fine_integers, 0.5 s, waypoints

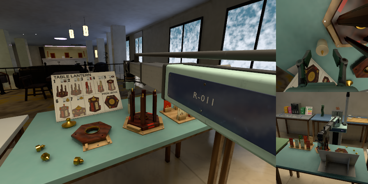R 848 -93 88, 0 0 -100, -87 50 0, 66. Camera 102 209 365, 87 -42 -26, -43 -90 -2
84773,-9323,8758,-15681,27208,10,6602

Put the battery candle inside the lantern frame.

84762,-9308,6303,-15679,27203,4,3399
